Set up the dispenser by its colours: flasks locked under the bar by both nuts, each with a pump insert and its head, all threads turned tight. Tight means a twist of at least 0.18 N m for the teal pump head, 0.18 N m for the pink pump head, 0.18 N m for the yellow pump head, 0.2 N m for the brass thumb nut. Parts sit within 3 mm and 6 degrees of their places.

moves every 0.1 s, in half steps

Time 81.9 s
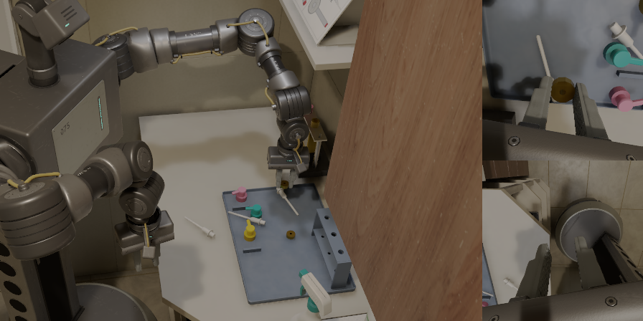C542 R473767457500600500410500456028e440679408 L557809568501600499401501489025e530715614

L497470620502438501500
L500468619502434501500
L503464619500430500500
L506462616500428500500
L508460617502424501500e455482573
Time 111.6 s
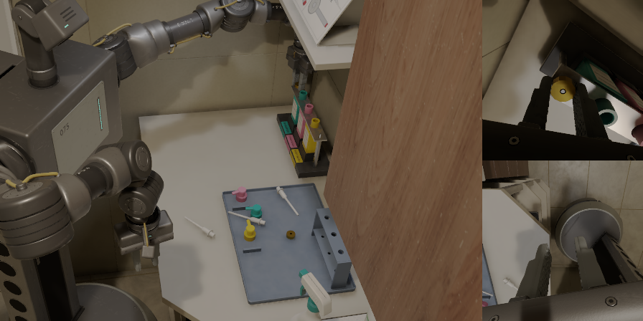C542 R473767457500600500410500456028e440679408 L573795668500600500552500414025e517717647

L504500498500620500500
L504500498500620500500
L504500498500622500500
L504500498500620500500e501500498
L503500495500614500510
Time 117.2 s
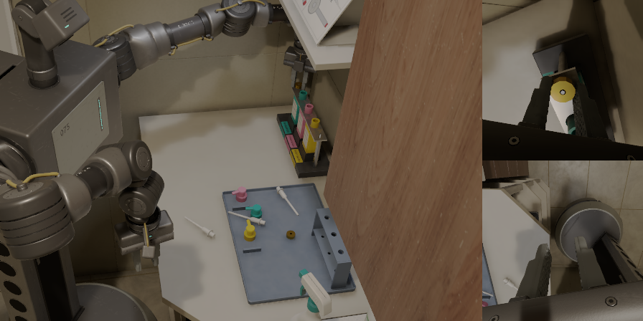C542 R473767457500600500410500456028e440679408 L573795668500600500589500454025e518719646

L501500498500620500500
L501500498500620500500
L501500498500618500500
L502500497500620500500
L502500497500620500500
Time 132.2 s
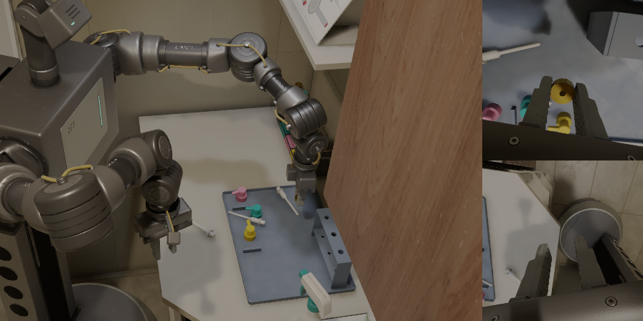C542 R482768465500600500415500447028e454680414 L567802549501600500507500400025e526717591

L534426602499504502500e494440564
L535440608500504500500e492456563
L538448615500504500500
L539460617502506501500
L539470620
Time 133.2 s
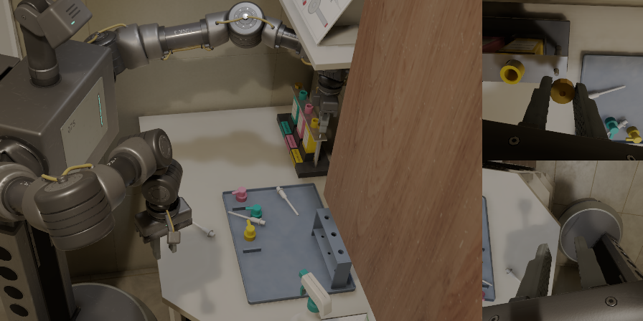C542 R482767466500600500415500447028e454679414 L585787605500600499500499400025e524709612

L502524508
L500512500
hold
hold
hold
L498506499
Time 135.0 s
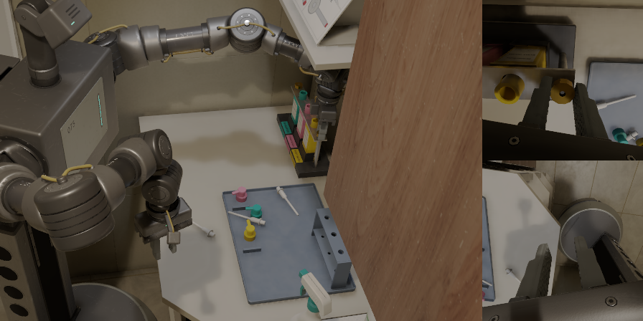C542 R482767466500600500415500447028e454679414 L586795606500600500499500400025e525713613

hold
L501502498500542500500
L501502498500584500500
L500502500500602500500e499496502
L500502500500602500500
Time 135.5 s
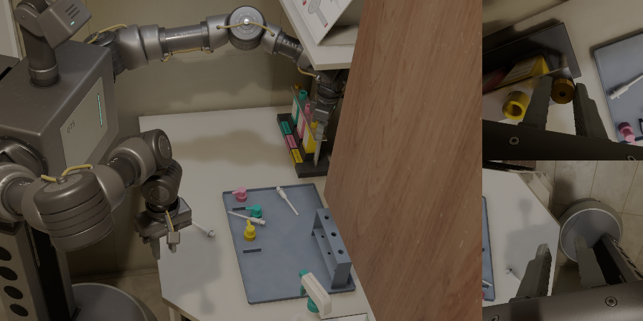C542 R482767466500600500416500447028e454679414 L586795605500600500453500412025e524712613

L500502500499604502500e500502500
L502502501499604502500e501506498
L502502501500604500500
L502502501500602500500e501502498
L502502501500604500500e502508501
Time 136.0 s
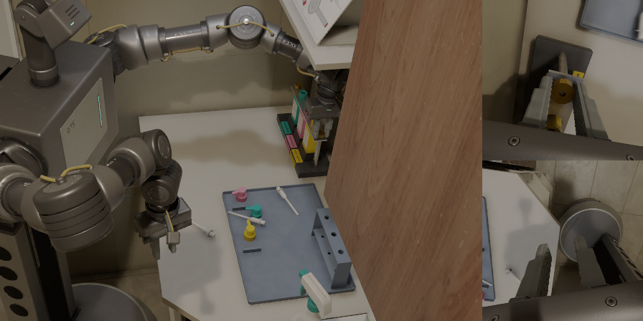C542 R482767465500600500415500447028e454679414 L585795605500600500401500487025e524711613

L502502501500604500500
L502502501500602500500e500502500
L502502501500594500510
L502502501500560500507
L503502499500524500500
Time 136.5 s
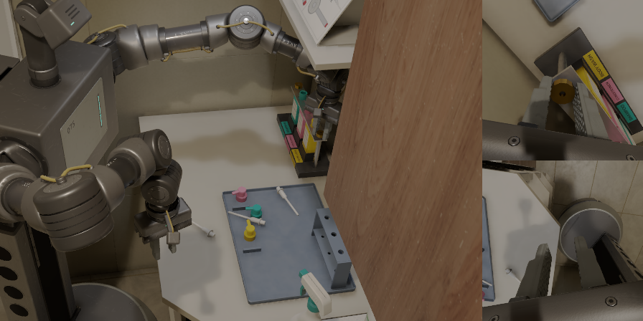C542 R482767465500600500416500447028e454679414 L585795605500600500423500564031e524711614

hold
L500500500500492500500
L499498502500450500500
L499498502500406500500
L500500500500386500500
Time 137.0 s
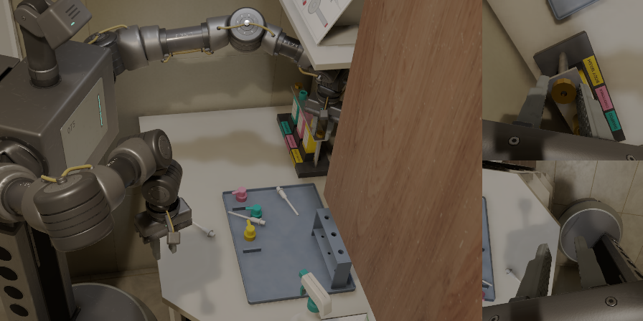C542 R482767465500600500415500447028e454679414 L586795605500600500407500536032e525713613

L500502500500382500500
L500502500500382500500e501506498
L498500499500384500500e499496497
L498496499500384500500e500498500
L498498499500382500500e500500500
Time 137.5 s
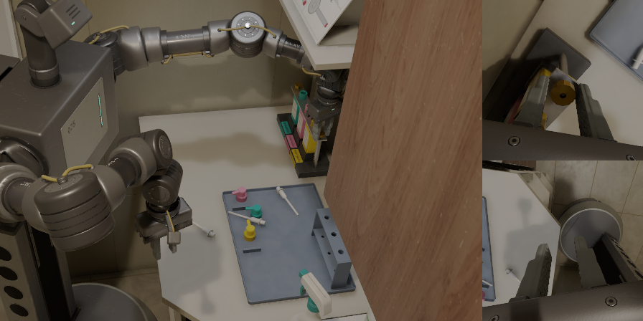C542 R482767466500600500415500447028e454679414 L586795605500600500425500434032e525716612

L499500502500382500500e500500500
L500502500500382500500e500500500
L500500500500380500500e500500500
L500500500500382500500e501504498
L500498500500382500500
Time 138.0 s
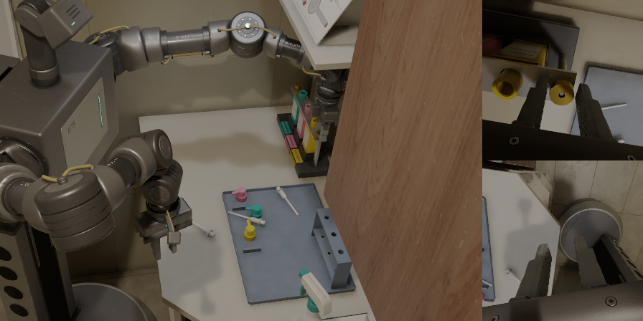C542 R482767466500600500416500447028e454679414 L586795606500600500523500403032e525716612

L498500499500390500468
L500500500500430500500
L500500500500472500500
L501500498
L501500498500510500500
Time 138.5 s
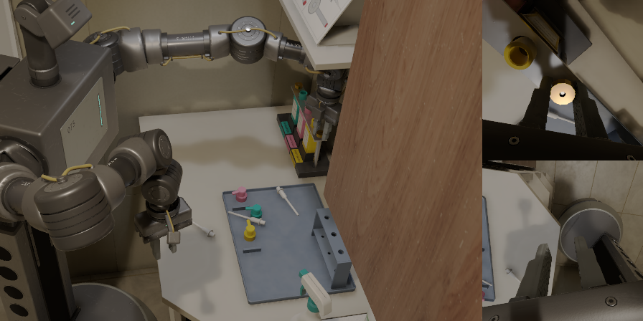C542 R482767466500600500416500447028e454679414 L586795606500600500570500429025e526719610

L501500498498550499500
L503500499498592499500e496482514
L503500499500616500500
L503500499500620500500
L503500499500618500500
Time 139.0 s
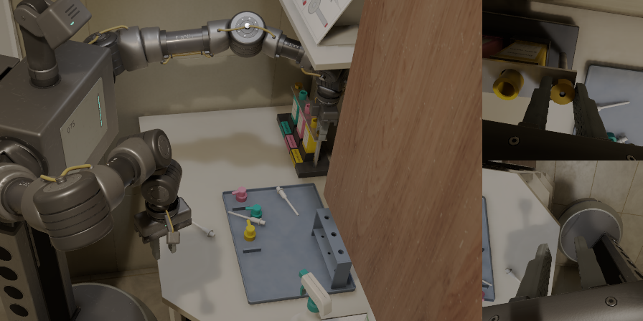C542 R482767466500600500416500447028e454679414 L586795606500600500510500400025e525715612

L501500498500618500500
L501500498500620500500
L503500499500620500500e499496502
L503500499500618500500e502508497
L503500499500618500500
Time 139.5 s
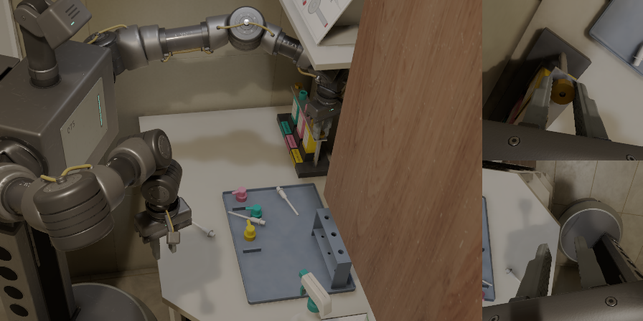C542 R482767466500600500415500447028e454679414 L586795605500600500416500445025e524712613

L503500499499618502500e500500500
L503500499499618502500e501504498
L503500499500618500500e501504498
L503500499500610500510
L503500499500570500507e500500500
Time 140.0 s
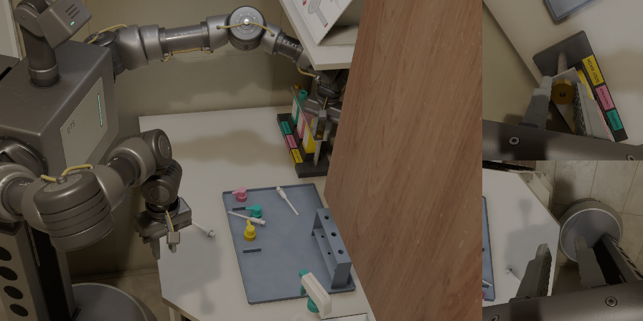C542 R482767466500600500415500447028e454679414 L585795605500600500412500548025e524711613

L503500499500526500500
hold
L499498502500492500500
L499498502500452500500
L500498500500408500500
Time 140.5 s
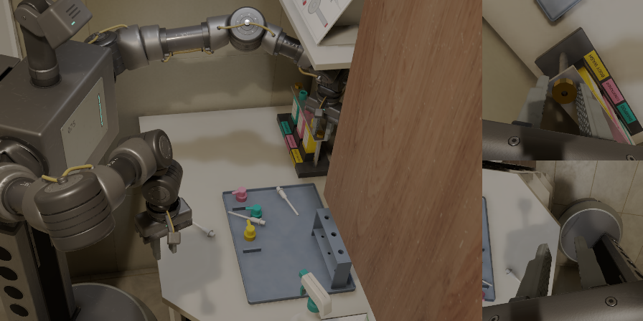C542 R482767465500600500415500447028e454679414 L586795605500600500416500554032e525713613

L500500500500386500500
L500502500500382500500e502512501
L499500502500382500500e500502500
L497500501500380500500e500502500
L498500499500382500500e500502496
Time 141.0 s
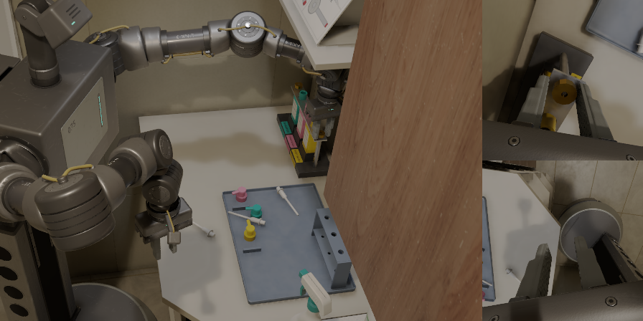C542 R482767466500600500415500447028e454679414 L586795606500600500408500461032e525716612

L498500499500382500500e499498497
L501498498500380500500e500498500
L500500500500382500500e500500500
L499500502500382500500e500502500
L498500499500384500500e501506498
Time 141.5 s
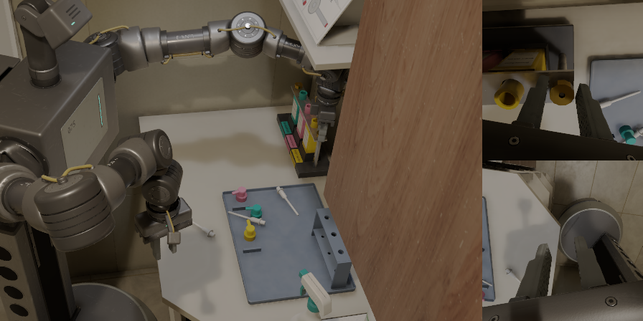C542 R482767466500600500416500447028e454679414 L586795606500600500502500400032e525716612

L498500499500382500500
L500500500500390500468e502508497
L500500500500432500500
L500498500500474500500
hold
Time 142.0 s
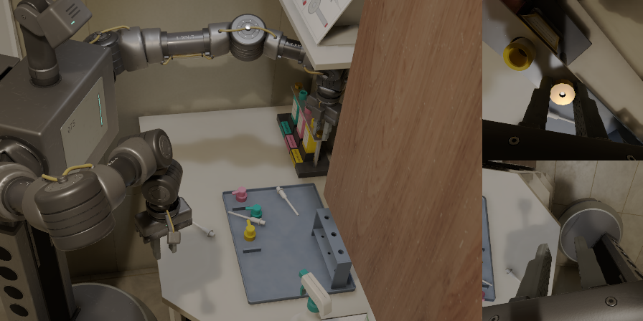C542 R482767466500600500416500447028e454679414 L586795606500600500570500428025e525717611

hold
hold
L501498498498550499500
L501498498498598499500
L501498498500618500500e495474509
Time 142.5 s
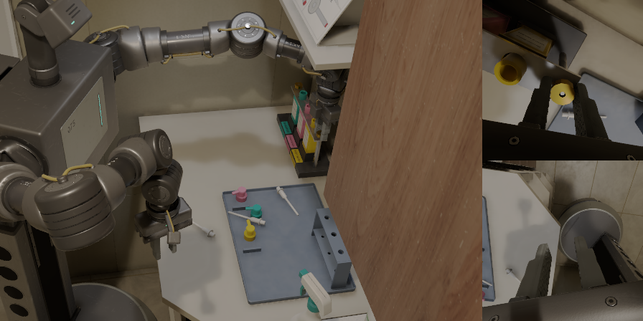C542 R482767466500600500416500447028e454679414 L586795606500600500542500409025e525716612

L501498498500620500500
L501500498500620500500
L501500498500618500500e499492502
L500500500500618500500e500500504
L500500500500618500500e501502498
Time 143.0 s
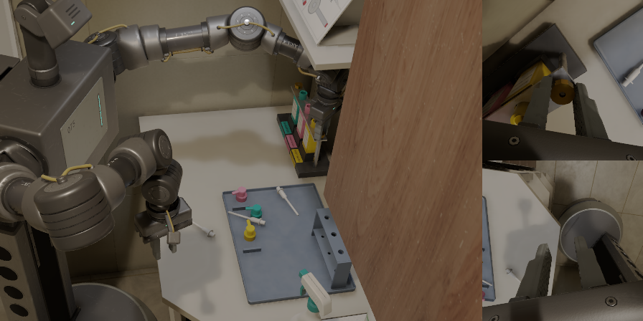C542 R482767466500600500415500447028e454679414 L586795605500600500430500429025e524712613

L500500500500618500500e500500500
L502500501500618500500
L502500501500616500500e500500500
L502500501499618502500e502508497
L502500501499620502500e502508497
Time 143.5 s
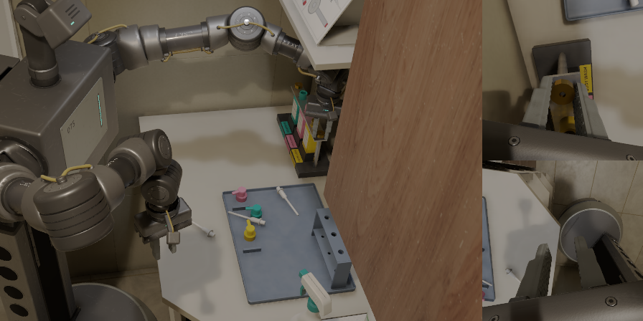C542 R482767465500600500415500447028e454679414 L585795605500600500404500529025e524712613

L503500499500610500510
L503500499500570500507
hold
L502500501500504500500
L500500500500492500500
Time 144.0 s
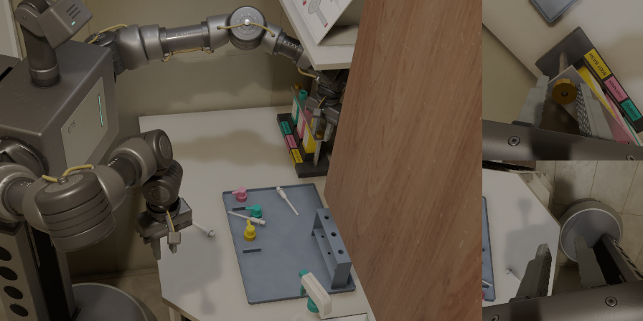C542 R482768465500600500415500447028e454679414 L586795605500600500424500565032e524711613

L499498502500450500500
L499500502500406500500
L499500502500386500500
L500500500500382500500
L500500500500382500500e501508498
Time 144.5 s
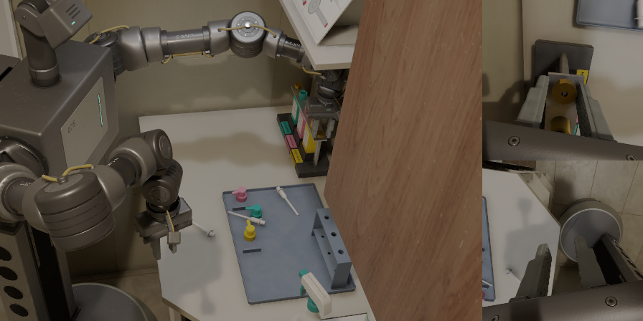C542 R482767466500600500415500447028e454679414 L586795606500600499402500482032e525716613

L498500499502382501500e501500498
L498498499500384500500e499498497
L498500499500382500500e500502500
L500500500500382500500e500500500
L500500500500380500500e499496497
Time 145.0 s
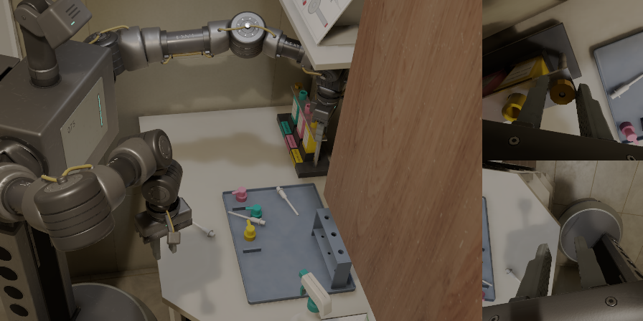C542 R482767466500600500415500447028e454679414 L586795605500600500470500405032e525716612

L500500500500382500500e500500500
L500500500500382500500e501504498
L500500500500380500500e501504498
L500500500500388500468
L499500502500430500500
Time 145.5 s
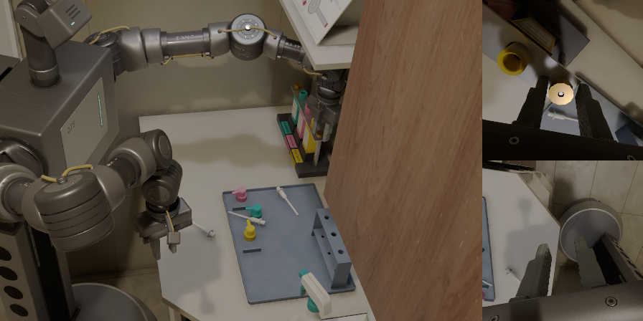C542 R482767466500600500415500447028e454679414 L586795605500600500566500425031e525717611

hold
hold
L501498498500508500500
L501498498500548500500
L501498498498594499500
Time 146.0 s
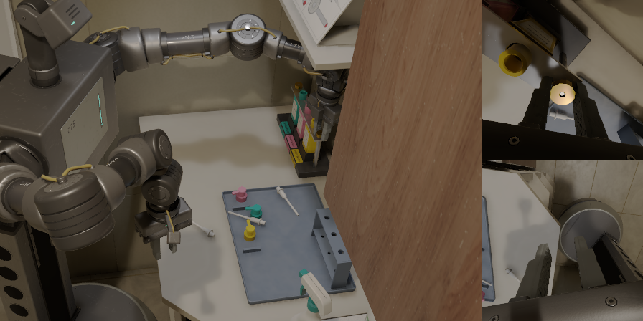C542 R482767466500600500416500447028e454679414 L586795606500600500559500420025e525717611

L501498498498616499500
L501498498500618500500e495472509
L501500498500620500500
L500500500500618500500e498488499
L500500500500618500500e500502500
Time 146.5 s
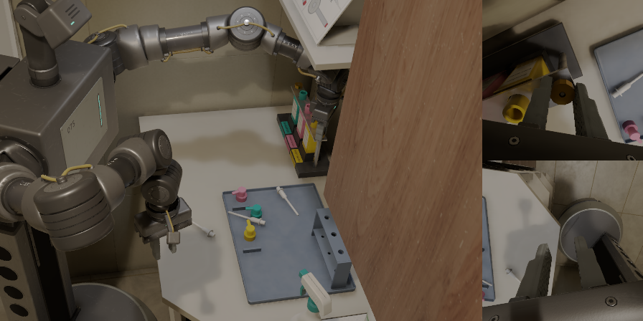C542 R482767466500600500415500447028e454679414 L586795605500600500457500410025e524712613

L500500500500618500500
L500500500500618500500e501502498
L502500501500618500500
L502500501500618500500e501504498
L502500501500618500500
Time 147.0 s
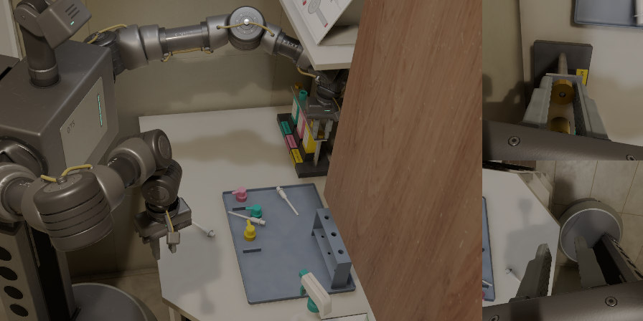C542 R482767465500600500415500447028e454679414 L585795605500600500400500507025e524712613

L502500501500618500500e500500500
L502500501500612500510e501504498
L502500501500572500507
hold
hold
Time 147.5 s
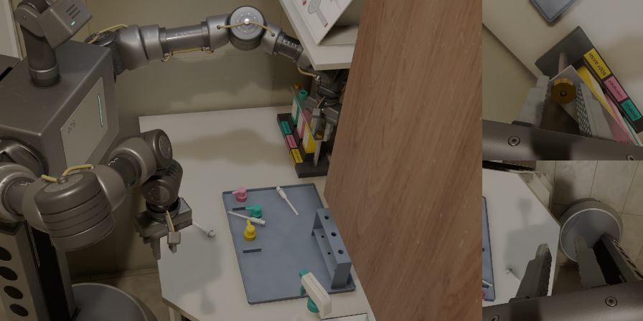C542 R482767466500600500415500447028e454679414 L586796606500600500425500566032e524712614

L500500500500492500500
L500498500500452500500
L500498500500408500500
L500500500500386500500
L500502500500380500500e502512497
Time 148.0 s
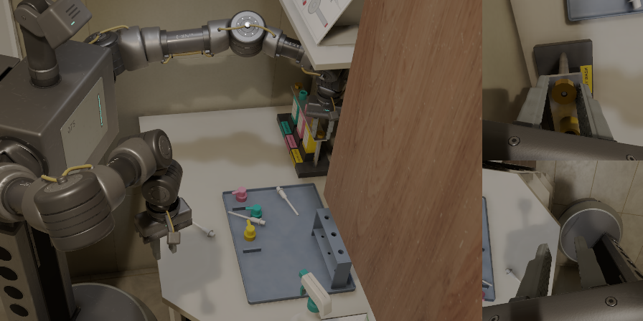C542 R482767466500600500415500447028e454679414 L586795605500600500400500504032e525715613

L500500500500382500500e501504498
L497498501500382500500e500504496
L497500501500382500500e500504496
L498500499500382500500e499496497
L501500498500382500500e500496500
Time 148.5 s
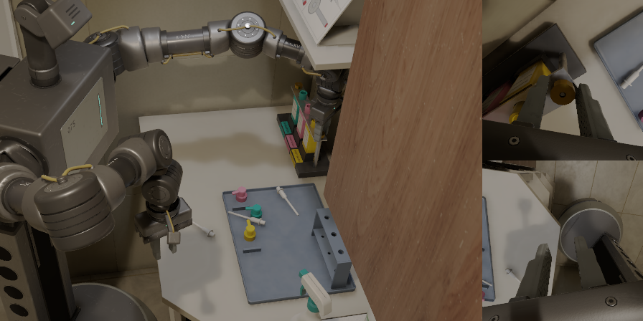C542 R482767466500600500415500447028e454679414 L586795605500600500441500419032e525716612

L500500500500382500500e500498500
L499500502500382500500e500500500
L500498500500382500500e501502498
L500500500500382500500
L498500499500390500468e503512499
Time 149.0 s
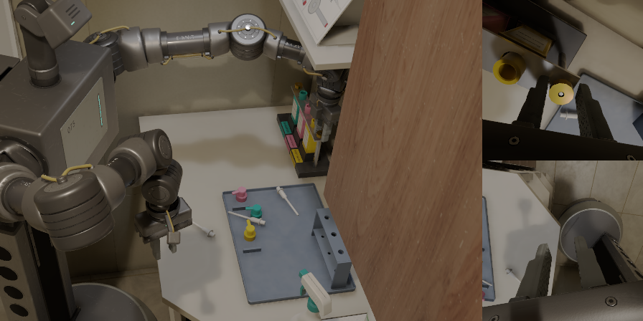C542 R482767466500600500415500447028e454679414 L586796605500600500553500415032e525717611

L500500500500430500500
L500500500500474500500
hold
hold
hold
L501498498498548499500
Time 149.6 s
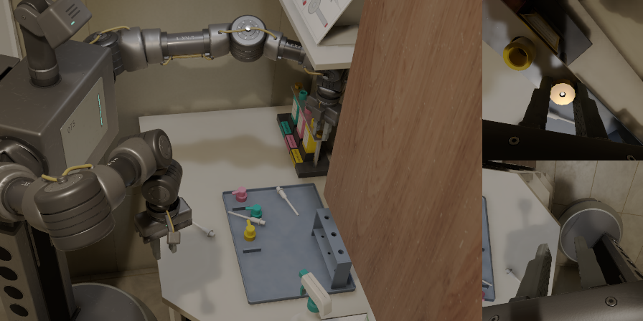C542 R482767466500600500416500447028e454679414 L586795606499600500570501428025e526718611

L501498498498598499500
L501500498500620500500
L501500498500618500500e495474509
L501500498498618499500
L501500498500618500500e498488503
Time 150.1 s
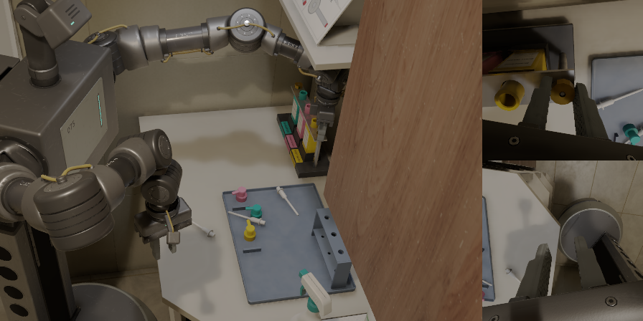C542 R482767466500600500416500447028e454679414 L586796606500600500488500401025e524712613

L501500498500618500500
L501500498500616500500e500500500
L503500499500618500500e501506498
L503500499500618500500e501504498
L503500499500618500500e501502498
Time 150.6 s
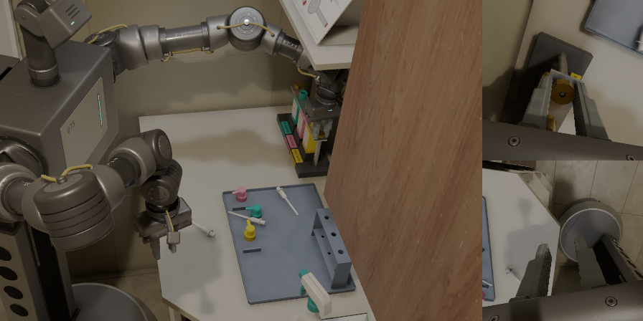C542 R482767466500600500415500447028e454679414 L585796605500600500403500474025e524712613

L502500501499620502500e500500500
L503500499499618502500e500502500
L503500499500608500510
L503500499500570500507
hold
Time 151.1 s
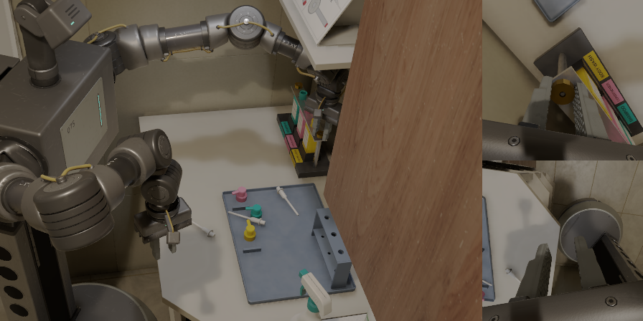C542 R482767466500600500416500447028e454679414 L585796605500600500421500562025e524711613

hold
L499500502500492500500
L499498502500452500500
L499498502500406500500
L500500500500386500500
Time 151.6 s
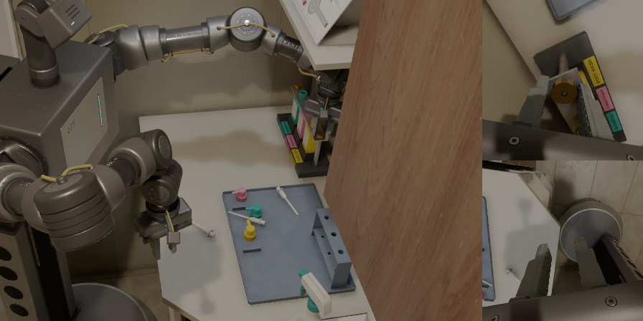C542 R482767465500600500415500447028e454679414 L586795605500600500411500546032e525713613

L500502500500382500500
L498502499502382501500e503512495
L498500499500382500500e500504496
L498498499500382500500e499496497
L499498502500380500500e500500500
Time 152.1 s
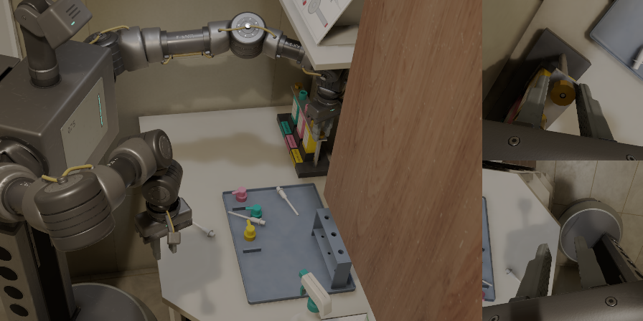C542 R482768465500600500415500447028e454679414 L586796605500600500425500434032e525716612

L500498500500382500500e500500500
L500502500500382500500e500500500
L500500500500382500500e500500500
L498498499500382500500e500500500
L500500500500380500500
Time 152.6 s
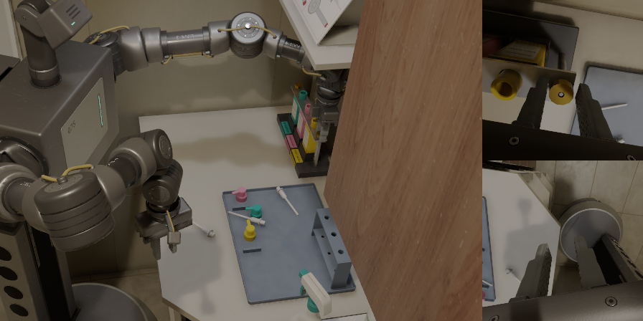C542 R482767466500600500415500447028e454679414 L586795605500600500523500403032e525716612

L500500500500388500468
L500500500500432500500
L499500502500476500500
hold
hold
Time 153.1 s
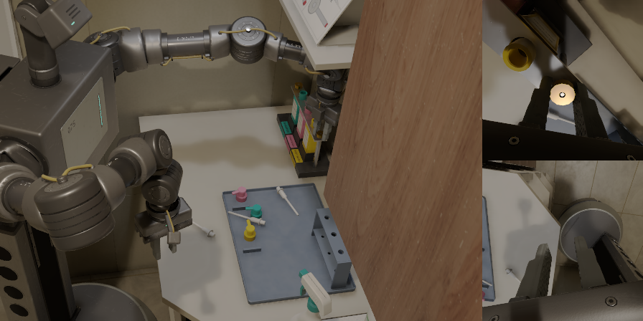C542 R482767466500600500416500447028e454679414 L586796606500600500570501428025e526719610

hold
L501500498498508499500
L501500498498548499500
L501500498498592499500
L501500498500614500500e495476511
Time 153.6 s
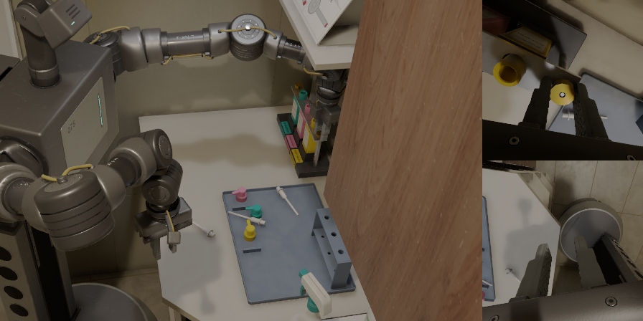C542 R482767466500600500416500447028e454679414 L586796606500600500542500409025e525717612

L501500498500618500500
L501500498500618500500
L500500500500618500500
L500500500500618500500e498488503
L500500500500616500500e501502498
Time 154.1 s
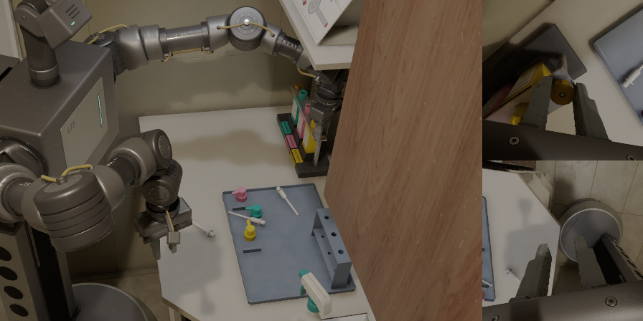C542 R482767465500600500415500447028e454679414 L586796605500600500430500428025e524712613

L500500500500618500500
L502500501500618500500e501504494
L502500501500618500500
L502500501500618500500e501502494
L502500501500620500500e501504498
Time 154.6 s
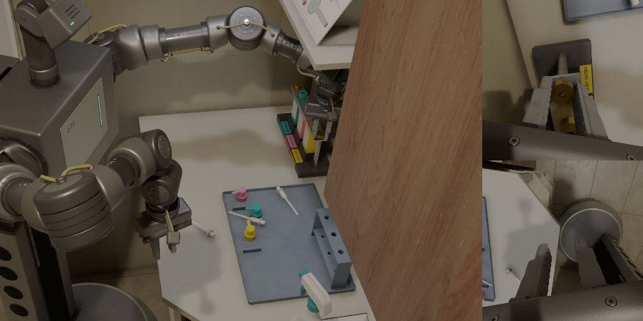C542 R482767465500600500415500447028e454679414 L585796605500600500402500519025e524712614

L502500501500610500510
L502500501500570500507
hold
hold
L502500501500492500500
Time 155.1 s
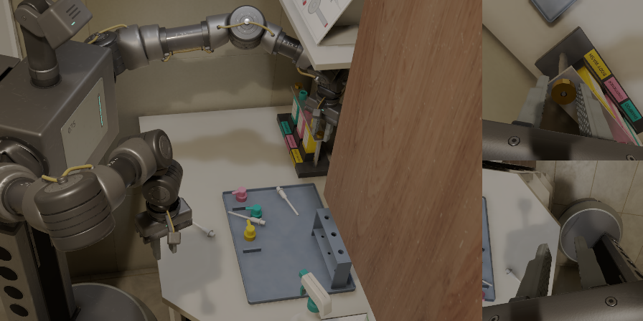C542 R482767466500600500415500447028e454679414 L586796605500600500424500565032e524711614

L500498500500452500500
L500498500500408500500
L500500500500386500500
L500502500500382500500
L500502500500382500500e502512497
